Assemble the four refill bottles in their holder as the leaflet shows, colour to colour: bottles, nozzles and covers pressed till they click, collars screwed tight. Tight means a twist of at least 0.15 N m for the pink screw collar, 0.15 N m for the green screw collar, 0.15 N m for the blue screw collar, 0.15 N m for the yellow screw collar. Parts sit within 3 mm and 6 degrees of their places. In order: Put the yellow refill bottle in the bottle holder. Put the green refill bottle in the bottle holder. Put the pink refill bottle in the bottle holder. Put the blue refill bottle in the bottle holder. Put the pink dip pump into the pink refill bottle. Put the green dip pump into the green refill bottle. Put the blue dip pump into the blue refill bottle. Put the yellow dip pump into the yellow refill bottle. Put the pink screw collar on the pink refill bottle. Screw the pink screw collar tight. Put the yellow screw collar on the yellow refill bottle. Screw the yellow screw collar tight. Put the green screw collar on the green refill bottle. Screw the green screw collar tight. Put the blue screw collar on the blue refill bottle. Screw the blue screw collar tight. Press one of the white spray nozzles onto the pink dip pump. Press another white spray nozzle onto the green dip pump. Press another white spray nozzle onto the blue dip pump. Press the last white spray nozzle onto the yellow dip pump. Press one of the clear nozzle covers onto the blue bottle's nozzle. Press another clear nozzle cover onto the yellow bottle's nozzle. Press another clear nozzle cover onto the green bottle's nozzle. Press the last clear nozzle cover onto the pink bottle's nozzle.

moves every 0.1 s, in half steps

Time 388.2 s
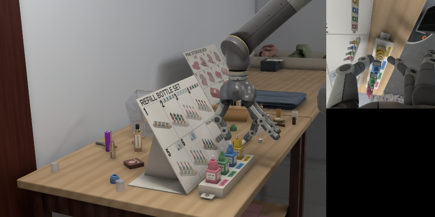C513 R552608603500600500598500480037t500469676i530620661m500529678r470620661e621480565

R500494500500404500500i500505496
R498500501500396500500i500503497
R501502502501394502500i500505496r500505496
R500510500501394502500
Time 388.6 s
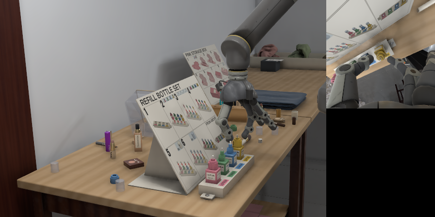C513 R552609603499600500582500558037t500469676i530624658m500529678r470623659e620472577

R500518500500402500500t500505500m500495500r500503497
R500520500500430500500
R500516500500460500500t500505500m500495500
R502506499500484500500t500505500m500495500
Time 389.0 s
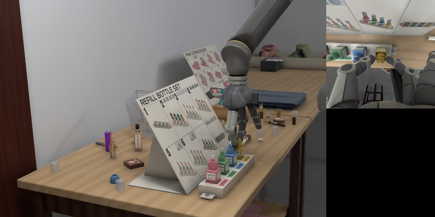C513 R552613603500600500547500588028t500473676i530625657m500524678r470624657e615469584

R500502500t500505500m500495500
Rt500505500m500499500
Rt500501500m500498499
R500500500500506500500t500507497i500496503m500486495r500496503
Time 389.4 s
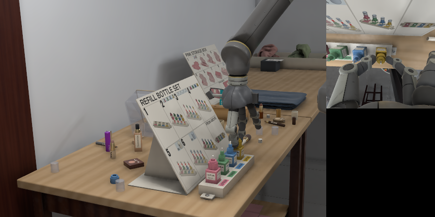C513 R552613603500600500547500588024t500476676i530625657m500523678r470624657e615469584

R501500502500526500500t500514494i500493506m500475490r500493506
R501500502500550500500t500518493i500493506m500470487r500492506
R500500500500578500500i500492506r500492506
R500500500500600500500t500519492i500492506r500492506
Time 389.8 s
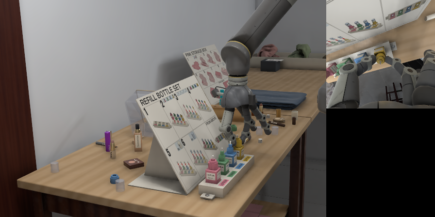C513 R552613603500600500583500556021t500477675i530615664m500521678r470615664e616472579

R500500500500608500500i500492506r500492505
R500500500500606500500t500513495i500496503m500480492r500496503
R500500500500588500500t500504499i500502499m500494498r500502498
R500500500500564500500t500499500i500505496m500501500r500505496
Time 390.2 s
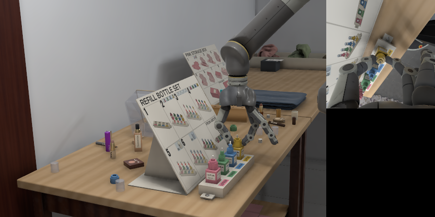C513 R552613603500600500599500486022t500476676i530613667m500522678r470611667e618480567

R500500500500534500500t500498500m500502500
Rt500496500m500503500
Rt500495500m500504500r500502499
Rt500493500i500505496m500506500r500505497
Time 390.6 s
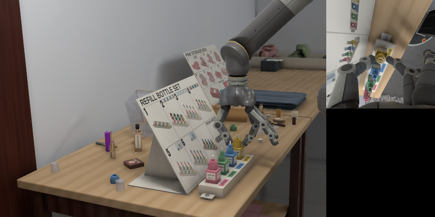C513 R552613603500600500597500477031t500472676i530615664m500526678r470615664e619482565

Rt500496500i500507495r500507495
R500490500500486500500i500507494r500507495
R500474500500464500500t500499500i500505496m500501500r500505496
R501476502500436500500
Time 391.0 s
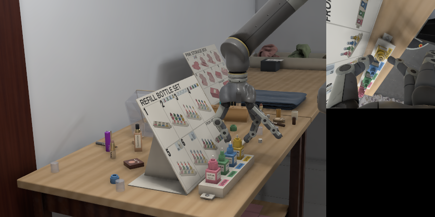C513 R552609603500600500600500497038t500469676i530622660m500530678r470623658e620478568

R501500502500408500500i500504496r500501499
R498518501500410500500t500505500i500502498m500495500r500501499
R500520500500440500500r500501499
R502512499500468500500t500505500m500495500
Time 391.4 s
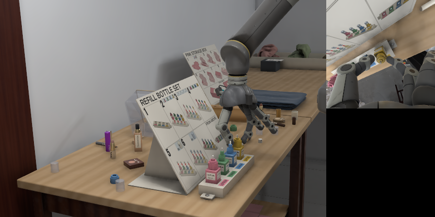C513 R552613603500600500586500551030t500472676i530622659m500526678r470624657e617473577

Rt500505500m500495500
Rt500505500m500495500
Rt500505500m500495500
Rt500503499m500494498r500499501
R500500500500512500500t500510496i500499501m500483493r500494505
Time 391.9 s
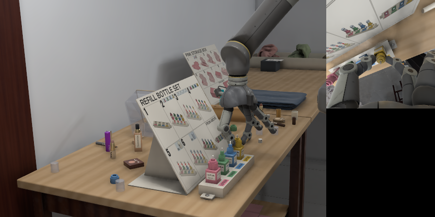C513 R552613603500600500585500553024t500476676i530622659m500523679r470624657e617473577

R500500500500534500500t500516493i500495504m500473488r500493506
R500500500500562500500t500518492i500492506m500471487r500492506
R500500500500590500500t500518493i500491507r500492506
R500500500500600500500t500509497i500499501m500485495r500498501
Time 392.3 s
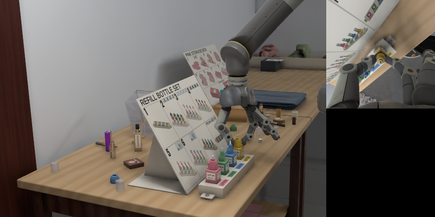C513 R552613603500600500600500509021t500477675i530615665m500521678r470616664e618477570

R500500500500592500500t500499500i500505496m500500501r500504497
R500500500500566500500t500498500m500502500
R500500500500528500500t500497500m500503500r500504497
Rt500497500m500503499
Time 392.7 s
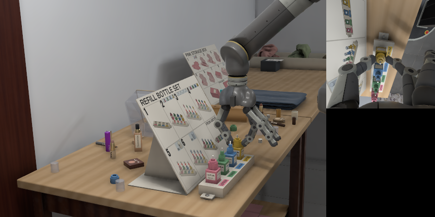C513 R552613603500600500592500461026t500475676i530619662m500524678r470619661e619484563

Rt500494500i500502498m500506500r500502498
Ri500504497r500503497
Ri500504496r500504497
R501488502500484500500i500503497
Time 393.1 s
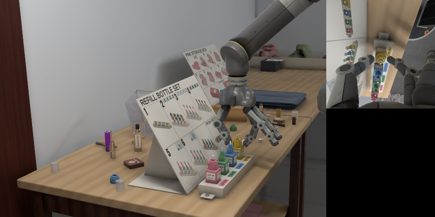C513 R552613603500600500592500461036t500469676i530622659m500529678r470622659e619484563

R501470502500462500500i500502498r500502499
R501472502500434500500r500501499
R500488500500410500500
R498506501500400500500
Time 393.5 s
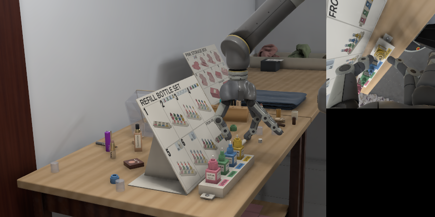C513 R552608603500600500600500509037t500469676i530624657m500529678r470623659e620475571

R500518500500398500500t500501500m500498500
R500520500500418500500t500504500m500495500
R500516500498450501500m500495500
R500510500498476501500t500504500m500495500
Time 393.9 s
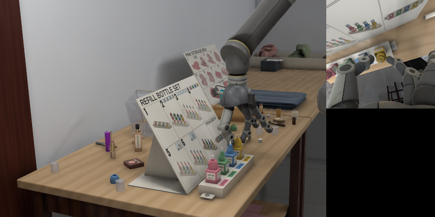C513 R552612603500600500576500565031t500471676i530624657m500525678r470621661e616471580

Rt500504500m500495500
R500500500500500500500t500504500m500495500
Rt500504501m500499500
Rt500504500
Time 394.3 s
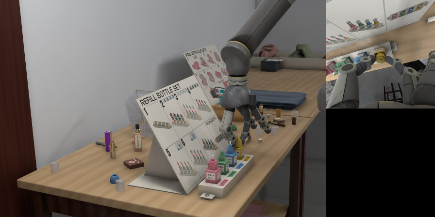C513 R552613603500600500574500567025t500475676i530624657m500523679r470621661e616471581

R500500500500516500500t500505498i500498502m500488496r500503497
R500500500500536500500t500514494i500494505m500474489r500499500
R500500500500546500500t500522490i500493506m500462481r500496503
R500500500500550500500t500522490i500492506r500494505
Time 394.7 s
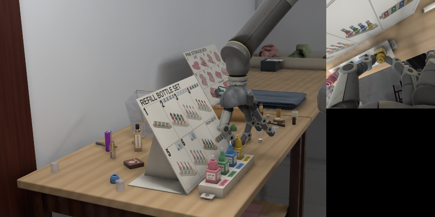C513 R552613603500600500587500549020t500477675i530620661m500521678r470616665e616473577

R500500500500550500500t500522490i500492506m500463481r500495503
R500498500500548500500i500492506m500463482r500497502
R500498500500548500500i500492505r500497502
R500500500500550500500i500492505r500493504
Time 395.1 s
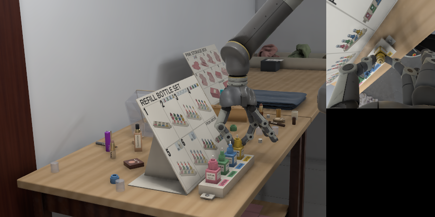C513 R552613603500600500599500512020t500477675i530610668m500520678r470610669e617477572

R500498500500550500500i500492505r500494504
R500498500500548500500i500492505r500495503
R500500500500534500500i500492504r500496502
R500498500500514500500i500494503r500498501
